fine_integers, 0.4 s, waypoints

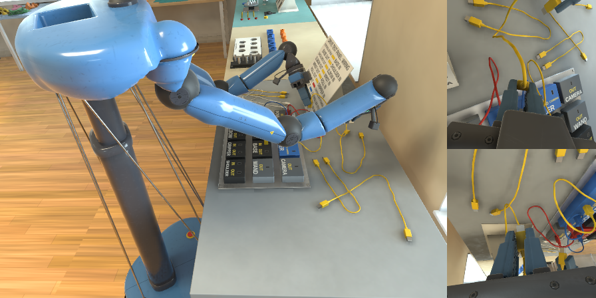R 697 -221 161, 10 57 -81, -98 18 0, 15. L 640 -48 165, 4 -63 -78, -77 -51 37, 15. Base. Camera -96 -950 807, 29 75 -60, 90 -42 -9
69678,-22071,16121,-16765,20054,5401,1471,63989,-4753,16479,22751,-10593,4283,1472,0,0,0

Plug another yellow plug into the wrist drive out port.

69649,-22050,16130,-16759,20069,5405,0,63182,-2432,16444,19452,-16909,5191,3,2,0,-5
